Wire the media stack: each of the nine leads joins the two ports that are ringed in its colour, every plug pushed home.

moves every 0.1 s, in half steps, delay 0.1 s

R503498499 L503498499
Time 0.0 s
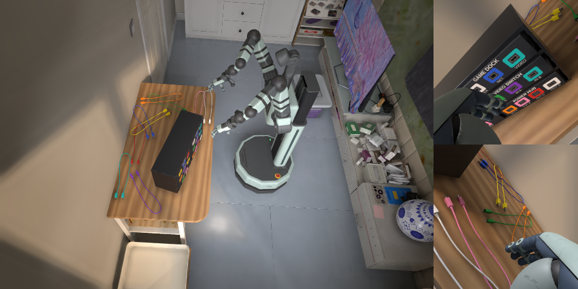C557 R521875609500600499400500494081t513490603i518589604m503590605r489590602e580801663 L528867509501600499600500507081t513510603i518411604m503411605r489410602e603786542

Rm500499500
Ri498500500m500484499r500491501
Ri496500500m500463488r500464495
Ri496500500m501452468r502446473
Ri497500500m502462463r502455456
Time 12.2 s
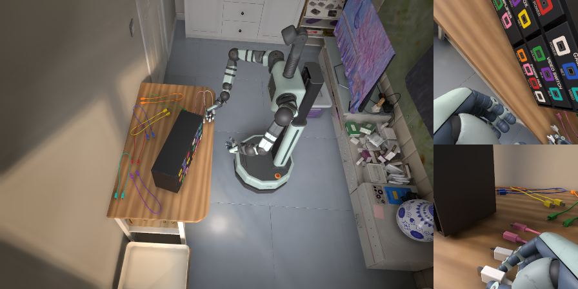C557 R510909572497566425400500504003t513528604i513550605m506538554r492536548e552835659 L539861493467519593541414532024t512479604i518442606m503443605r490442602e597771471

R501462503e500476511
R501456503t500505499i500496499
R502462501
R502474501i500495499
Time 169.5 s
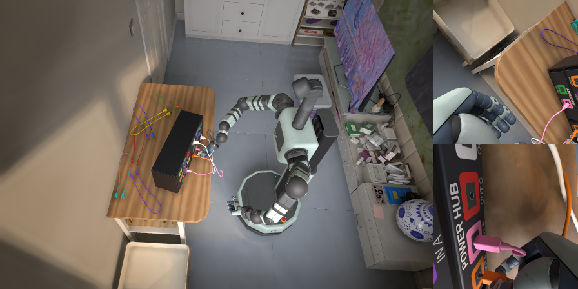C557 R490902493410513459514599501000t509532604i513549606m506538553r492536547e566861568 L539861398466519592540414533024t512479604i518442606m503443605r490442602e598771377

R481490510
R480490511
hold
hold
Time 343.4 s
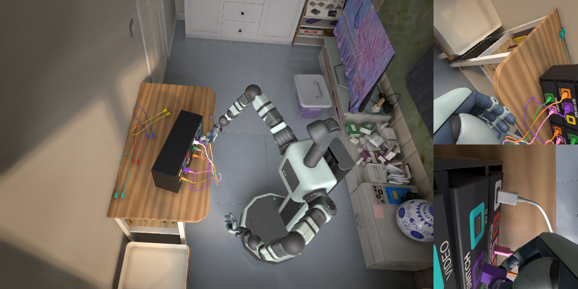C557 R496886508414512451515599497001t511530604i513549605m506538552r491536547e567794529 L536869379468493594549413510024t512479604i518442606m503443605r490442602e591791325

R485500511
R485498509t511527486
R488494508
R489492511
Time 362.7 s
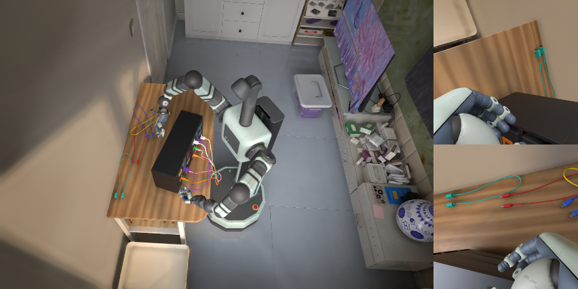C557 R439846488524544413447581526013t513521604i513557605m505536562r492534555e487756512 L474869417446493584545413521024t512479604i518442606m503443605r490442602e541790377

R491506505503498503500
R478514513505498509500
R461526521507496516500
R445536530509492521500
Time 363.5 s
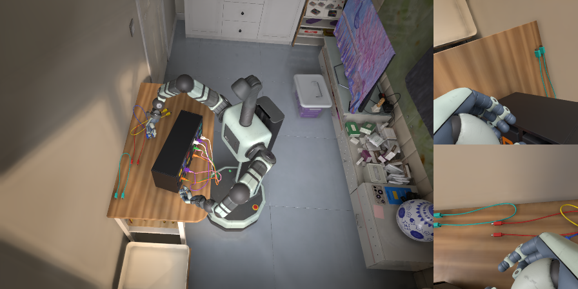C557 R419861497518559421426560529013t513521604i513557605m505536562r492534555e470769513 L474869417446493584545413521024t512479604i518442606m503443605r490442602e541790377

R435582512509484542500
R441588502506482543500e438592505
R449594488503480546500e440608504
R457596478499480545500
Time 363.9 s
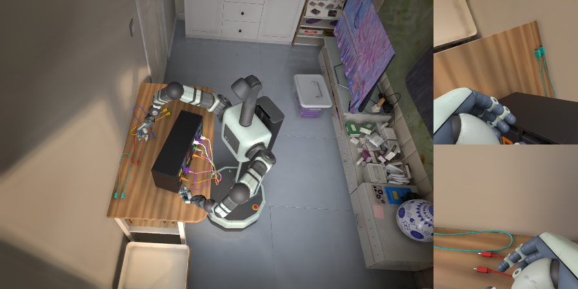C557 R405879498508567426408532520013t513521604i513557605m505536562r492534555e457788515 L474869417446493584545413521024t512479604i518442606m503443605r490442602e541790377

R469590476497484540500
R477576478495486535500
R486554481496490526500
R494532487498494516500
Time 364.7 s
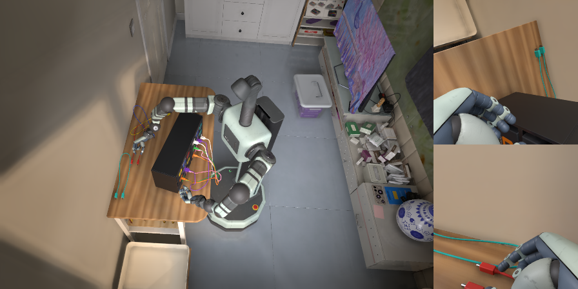C557 R396901492496566425400500506013t513521604i513557605m505536562r492534555e450813519 L474869417446493584545413521024t512479604i518442606m503443605r490442602e541790377

hold
hold
R502504490
R499512480
R499520471
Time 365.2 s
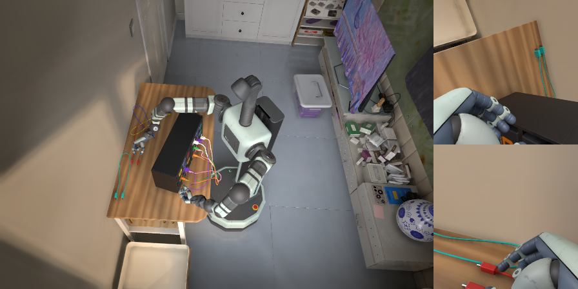C557 R396902491496566425400500506013t513521604i513557605m505536562r492534555e450813518 L474869417446493584545413521024t512479604i518442606m503443605r490442602e541790377

R498526467
R500530474
R501530487
R503524497
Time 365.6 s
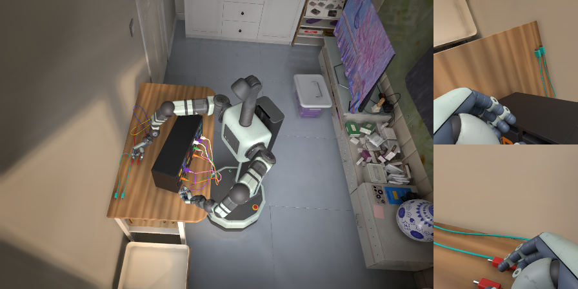C557 R395909485496566425400500506013t513521604i513557605m505536562r492534555e450819515 L474869417446493584545413521024t512479604i518442606m503443605r490442602e541790377

R504516501
R502508501
R502504501
R502502501
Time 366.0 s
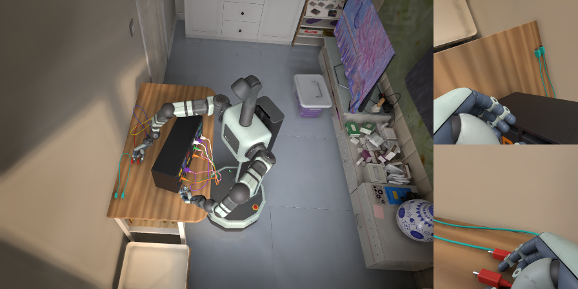C557 R395912485496566425400500506013t513521604i513557605m505536562r492534555e450822516 L474869417446493584545413521024t512479604i518442606m503443605r490442602e541790377

hold
Rt500506499i501495499
Rt500513497i501487497m500500498r500500498
Rt501520494i502481494m500500497
Rt499496501i499504501m500500501r500500501
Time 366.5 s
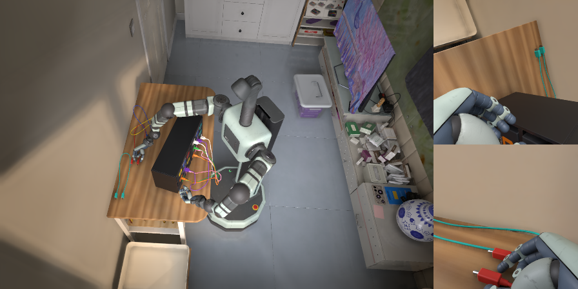C557 R395912485496566425400500506007t514525604i514553604m505536562r492534555e450822516 L474869417446493584545413521024t512479604i518442606m503443605r490442602e541790377

Rt498491502i499509502m500500502
Rt498490502i499511502m500500502
R502502501t498492501i499509501
R502506501t498494501i499506501
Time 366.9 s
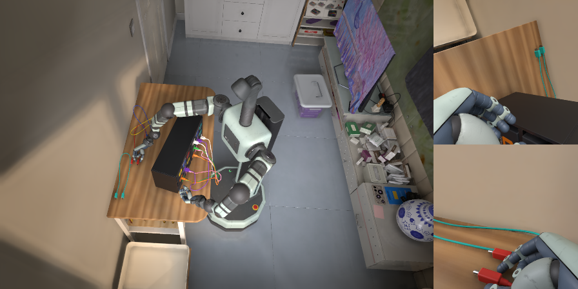C557 R395912485496566425400500506012t513522604i513557605m505536562r492534556e450822516 L474869417446493584545413521024t512479604i518442606m503443605r490442602e541790377

hold
hold
Rt497497500
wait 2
R504502500t498505500i499498500
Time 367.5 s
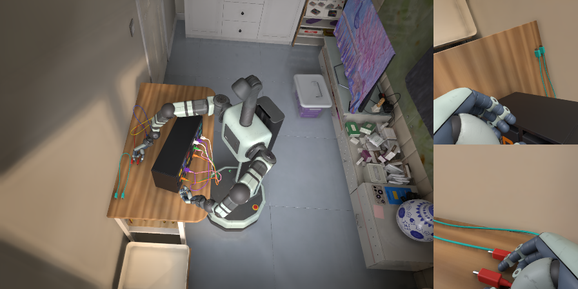C557 R395912485495565425400500506015t514520605i513557605m505536562r492534556e450822516 L475869417446493584545413521024t512479604i518442606m503443605r490442602e541790377

R504500500500502500500i500496500
Rt499506500i500495500
Rt499506500i500494500
Rt499506500i500494500
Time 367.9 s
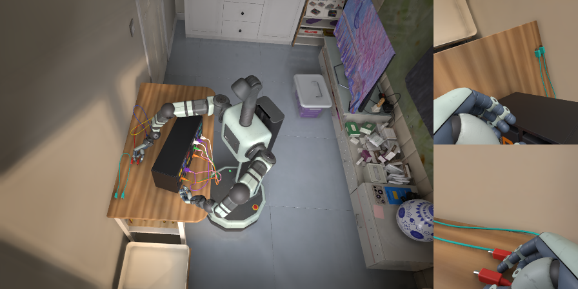C557 R395912485495565424400500507009t514524605i513555606m505536562r492534556e450822516 L474869417446493584545413521024t512479604i518442606m503443605r490442602e541790377

Rt499506500i500494500
Rt499507499i501493499
Rt499507499i501493499
Rt499506498r500500499
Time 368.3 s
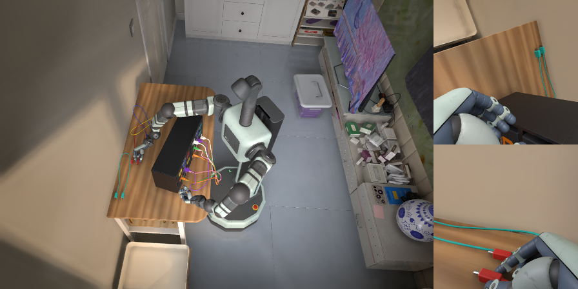C557 R395911485495565424400500507002t514528605i513550606m505536562r492534556e450822516 L474869417446493584545413521024t512479604i518442606m503443605r490442602e541790377

Rt500511496i502490496m500500498r500500498
R502498501t500516494i502484494m500500497r500500497
R502494501t501517494i503484493
R502482501t500514495i502487495m500500497r500500498
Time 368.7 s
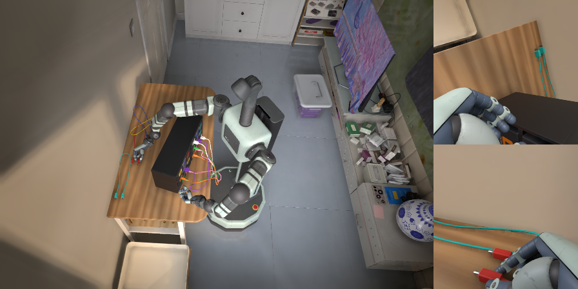C557 R395911485495565425400500507000t514530605i513549606m505536560r492534554e450822516 L474869417446493584545413521024t512479604i518442606m503443605r490442602e541790377

R503470499500502500500t500509497i501491497m500500497r500500498
R503460499t500508498i500493498r500500498
R502454501m500500497r500500498
R502460501r500500498
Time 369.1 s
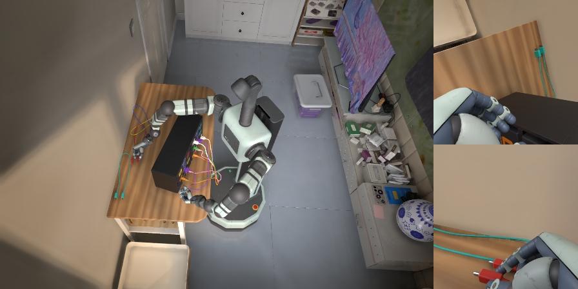C557 R395905485494566425400500508001t513529605i513549606m505537557r492534551e450816515 L474869417446493584545413521024t512479604i518442606m503443605r490442602e541790377

R502474501t501508497i501492497r500500498
R502486501
hold
Rt501508498m500501499r500501499
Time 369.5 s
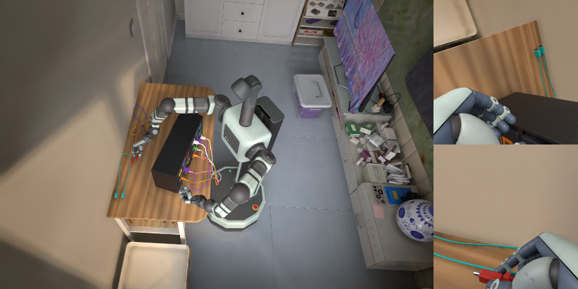C557 R395900485494566425400500508001t513529605i513549606m505537555r492534549e451811515 L474869417446493584545413521024t512479604i518442606m503443605r490442602e541790377

hold
hold
R503492503494502498500e500502500
R503482508490504494500e500496506
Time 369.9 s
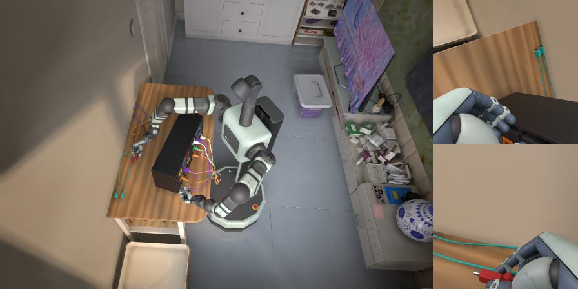C557 R395900485494565424400500508002t513529605i513549606m505538555r492535549e451811515 L474869417446493584545413521024t512479604i518442606m503443605r490442602e541790377

R505468515485508490500
R506456522482512486500
R506444528482512486500
R505438530486510488500
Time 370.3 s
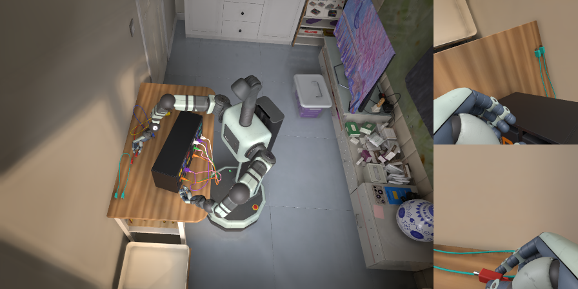C557 R396892488494556418401510514002t513529605i513549606m505538555r492535549e451806519 L474869417446493584545413521024t512479604i518442606m503443605r490442602e541790377

R504434534497504492500
R505434535509498499500
R508434533523492507500
R511436532532486513500
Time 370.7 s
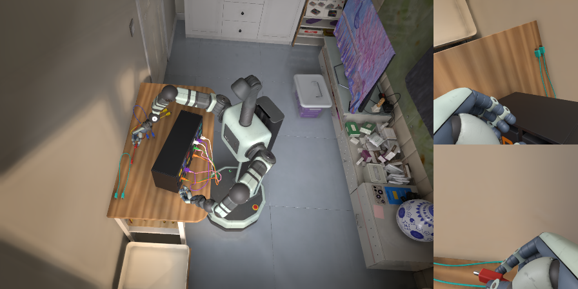C557 R397879496495557418402513516002t513529605i513549606m505538555r492535549e454794523 L474869417446493584545413521024t512479604i518442606m503443605r490442602e541790377

R518440531532484513500
R528448533526486510500e526454478
R539458531513490505500
R549468528500494500500
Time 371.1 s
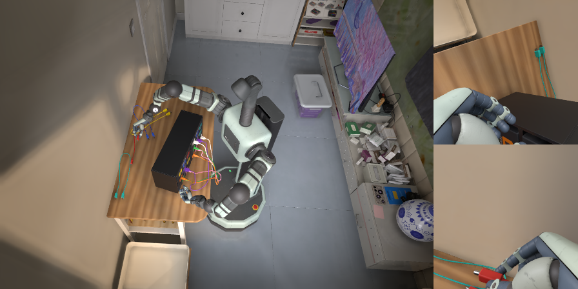C557 R401867503497573432400503507002t513529605i513549606m505538555r492535549e460781519 L474869417446493584545413521024t512479604i518442606m503443605r490442602e541790377

R558480528492500493500
R564490528490504487500t502508498
R565498526496502488500
R562502523506500491500
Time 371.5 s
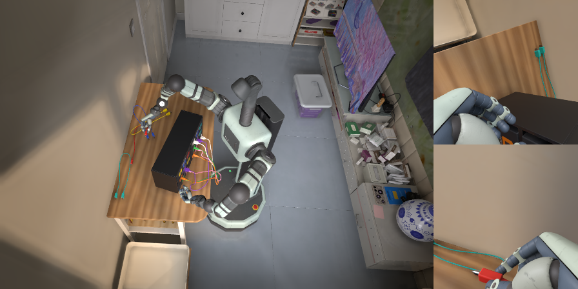C557 R414864509501570428401509508002t514529605i513549606m505538555r492535549e463775524 L474869417446493584545413521024t512479604i518442606m503443605r490442602e541790377

R552502521517496496500
R542502519524492499500
R531500515522492500500
R519498507514494502500
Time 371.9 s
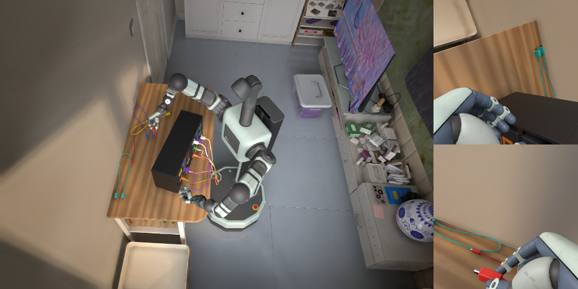C557 R425865514505578438401511505002t514529605i513549606m505538555r492535549e466771522 L474869417446493584545413521024t512479604i518442606m503443605r490442602e541790377

R509500506508498501500
hold
hold
hold
hold
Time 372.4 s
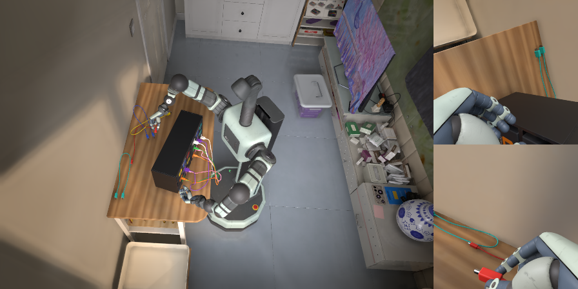C557 R426865515505581442401510504002t514529605i513549606m505538555r492535549e468770520 L474869417446493584545413521024t512479604i518442606m503443605r490442602e541790377

hold
R503498499
hold
R504498500
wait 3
R502508501496494505500
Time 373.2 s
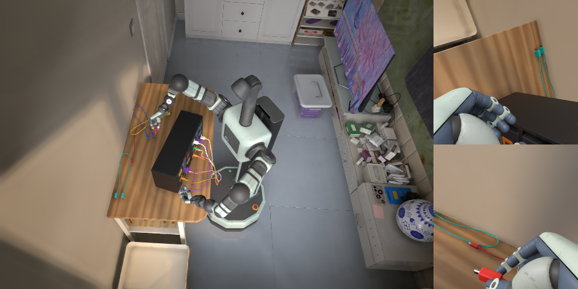C557 R426865515505581442401510504002t514529605i513549606m505538555r492535549e468770519 L474869417446493584545413521024t512479604i518442606m503443605r490442602e541790377

R502518501488488508500
R501534503480478511500e466548594
R501548503475470514500e468568632
R500558500476470512500e474584623
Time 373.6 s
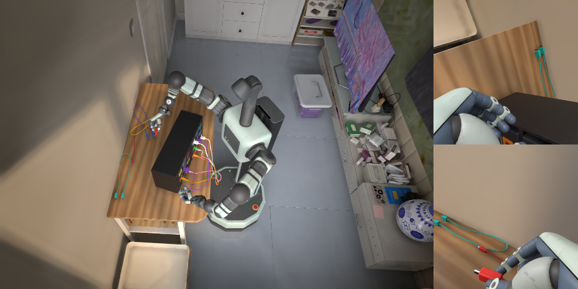C557 R426871514508575435400503491002t514529605i513549606m505538555r492535549e463776531 L474869417446493584545413521024t512479604i518442606m503443605r490442602e541790377

R497562497482472508500t500509497r500501500e476588581
R495564491494478498500
R492562488508486490500
R488562482513494488500t500510497i502490497m500500499r500500499
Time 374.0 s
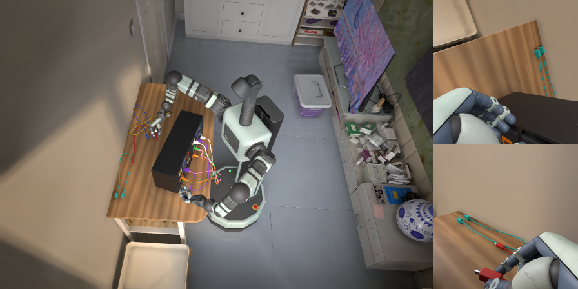C557 R425884513519569430404499473002t514529605i513549606m505538555r492536548e458793549 L474869417446493584545413522024t512479604i518442606m503443605r490442602e541790377

R485558479513500488500t500509497i501491497
R480554475507506492500t500508498i501492498
R473550470499510497500
R468544468490514504500
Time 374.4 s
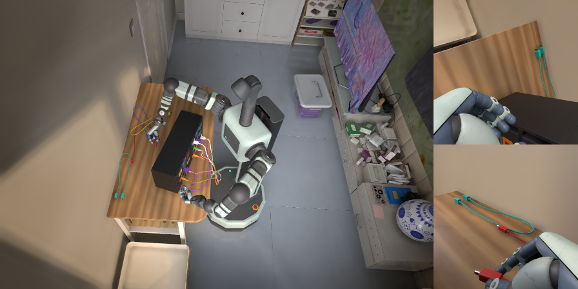C557 R421897508524572435404508474002t514529605i513550606m505538554r492536548e454801544 L474869417446493584545413521024t512479604i518442606m503443605r490442602e541790377

R464536466485518509500t500509497i502490497
R460528465487524510500t500511496i502489496
R459522462493530508500t500508497i501492497
R461514463500530506500t500509497i501491497
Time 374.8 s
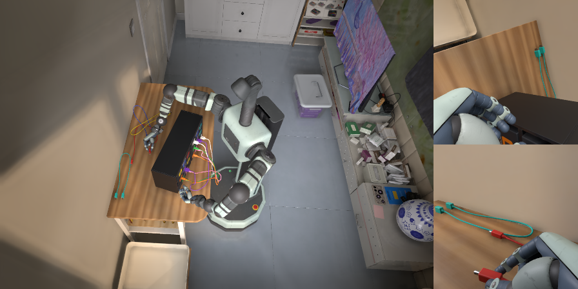C557 R410905499507566425400501492001t514529605i513549606m505538554r492536548e451814543 L474869417446493584545413521024t512479604i518442606m503443605r490442602e541790377

R467510465505526504500t500511496i501489496
R476510473504518501500t500508498i501492498
R488512482502510501500
R496514490
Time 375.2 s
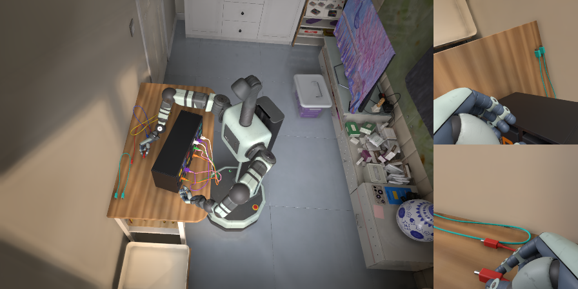C557 R404908494496568426400499505002t514529605i513550606m505538554r492536548e450815539 L474869417446493584545413521024t512479604i518442606m503443605r490442602e541790377

R499514491m500500501r500500501
R499510493
R500506496
hold
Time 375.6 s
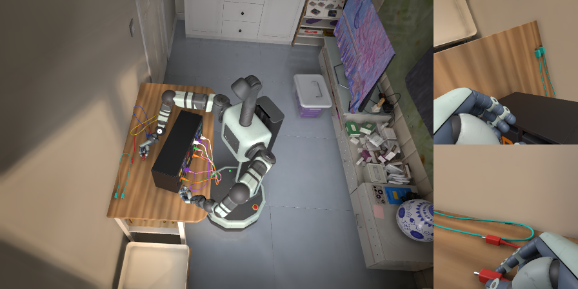C557 R403911492495568427400499506002t514529605i513549606m505538554r492536548e450818536 L474869417446493584545413521024t512479604i518442606m503443605r490442602e541790377

hold
hold
Rt500504499i501496499
R503498499t500499500i500499500
Ri500501500
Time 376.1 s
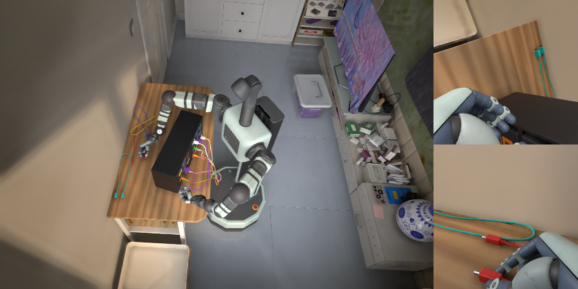C557 R403911492495568427400499506002t514529605i513550606m505538555r492536548e450818536 L474869417446493584545413521024t512479604i518442606m503443605r490442602e541790377

Rt500499500
Ri500501500
Rt500499500i500502500
Rt500495499i499506499
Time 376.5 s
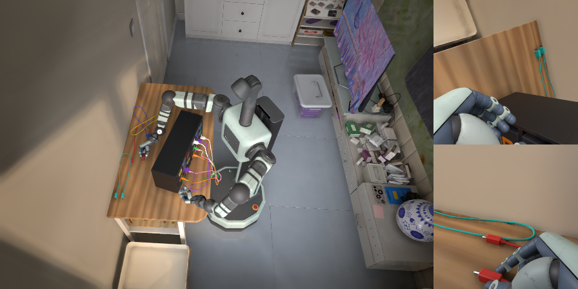C557 R403911492495568427400499506004t514527605i513551606m505538555r492536548e450818536 L474869417446493584545413521024t512479604i518442606m503443605r490442602e541790377

Rt499492499i499507499m500500502r500499503
Rt499494499m500499505r500499504
Rt499496500m500499505r500499505
Ri500501500m500500503r500499504
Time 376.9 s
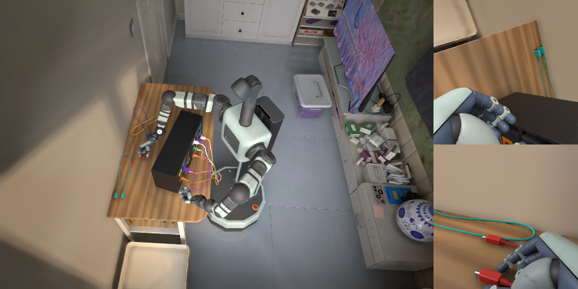C557 R403911492495568427400499506014t513521604i512558605m505537558r492535551e450818536 L474869417446493584545413521024t512479604i518442606m503443605r490442602e541790377

Rm500500502r500499503
Rm500500502
Rm500500502
Rt500501500m500500502
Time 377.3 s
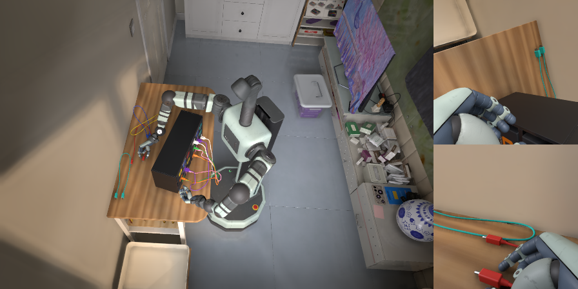C557 R403911492495568427400499506015t513520605i512558605m505537560r492534555e450818536 L474869417446493584545413521024t512479604i518442606m503443605r490442602e541790377

hold
R504496501
R503490503
R502480505
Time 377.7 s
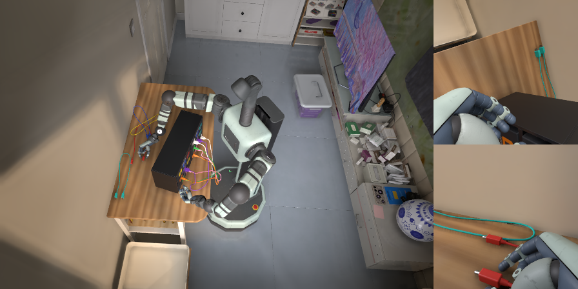C557 R403910492495568427400499506014t513521605i512558605m505537562r492534555e450817537 L474869417446493584545413521024t512479604i518442606m503443605r490442602e541790377

R503472508501498498500
R502466516502492494500
R502460527504484491500
R503460540506474485500
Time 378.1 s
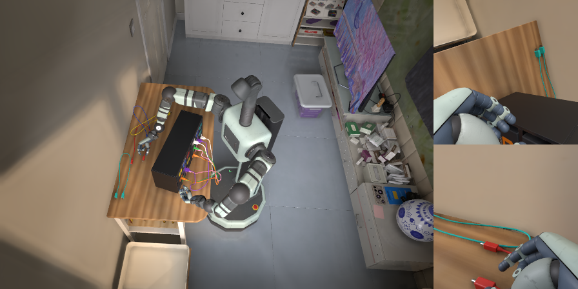C557 R403905495500569427400502502014t513521605i512558605m505537562r492534555e451812538 L474869417446493584545413521024t512479604i518442606m503443605r490442602e541790377

R504464553507464481500
R505470567506460479500
R509476575508460480500
R512482582505464487500
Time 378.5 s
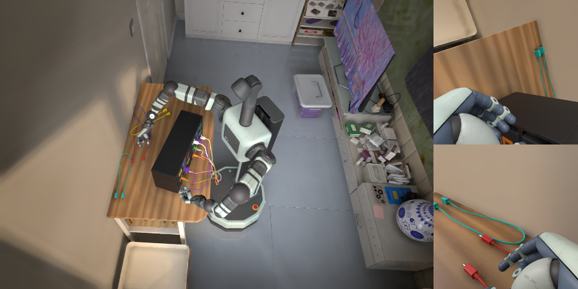C557 R405898507528570435404516476014t513521605i512558605m505537562r492534555e452807544 L474869417446493584545413521024t512479604i518442606m503443605r490442602e541790377

R513490590500472494500
R514500594495480502500
R515508592487490510500
R517512587483500515500
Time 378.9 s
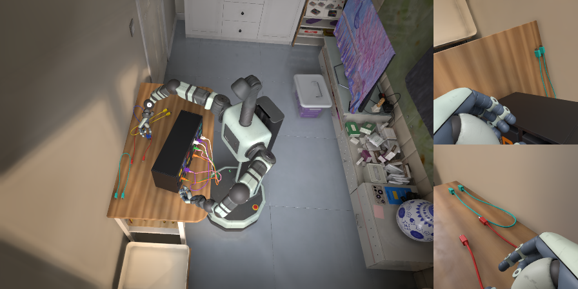C557 R407897527541569441411517458014t513521605i512558605m505537562r492534555e456815556 L474869417446493584545413521024t512479604i518442606m503443605r490442602e541790377

R515512571485504516500
R511510552488504514500
R508510538489504511500
R508506529491504507500
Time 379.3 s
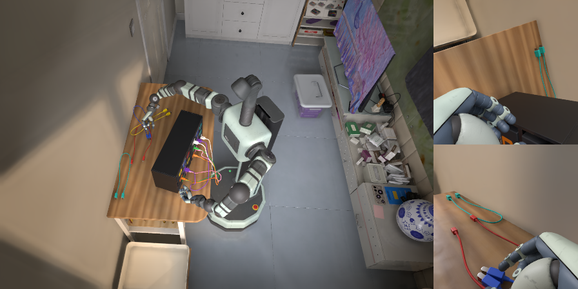C557 R409900542533567433409503459014t513521605i512558605m505537562r492534555e464829569 L474869417446493584545413521024t512479604i518442606m503443605r490442602e541790377

R506502517496504505500
hold
hold
hold
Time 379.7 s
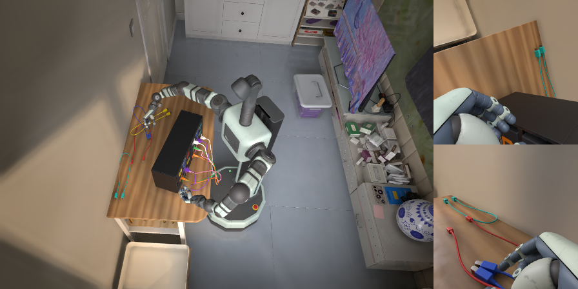C557 R410901545529566431408500461014t513521605i512558605m505537562r492534555e468835573 L474869417446493584545413521024t512479604i518442606m503443605r490442602e541790377

hold
hold
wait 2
R503496497
R503494497
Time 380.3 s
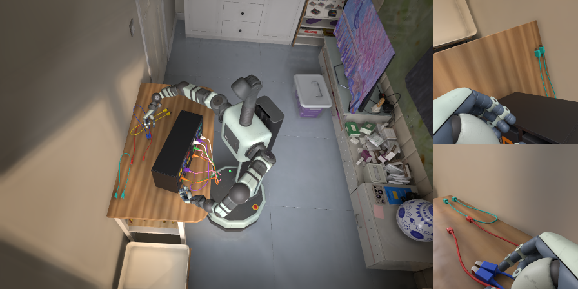C557 R410901545529566431408500461014t513521605i512558605m505537562r492534555e468835572 L474869417446493584545413521024t512479604i518442606m503443605r490442602e541790377

hold
hold
hold
R496500494500502504500
R485504490502504512500
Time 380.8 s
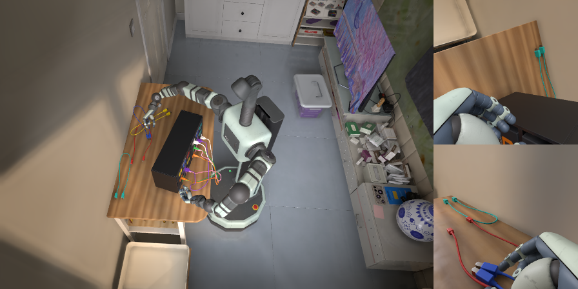C557 R410900545529566431408500461014t513521605i512558605m505537562r492534555e468835572 L474869417446493584545413521024t512479604i518442606m503443605r490442602e541790377

R473510482504506521500
R465514479504508527500
R467518480503506525500
R476522486503506520500
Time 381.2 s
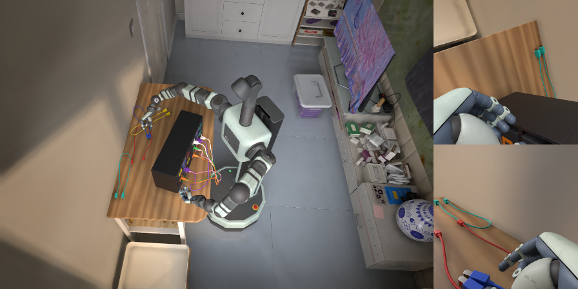C557 R403903542517570431407488465014t513521605i512558605m505537562r492534555e466836570 L474869417446493584545413521024t512479604i518442606m503443605r490442602e541790377

R487522488502504512500
R497520492
R506516491501500503500
R506510490
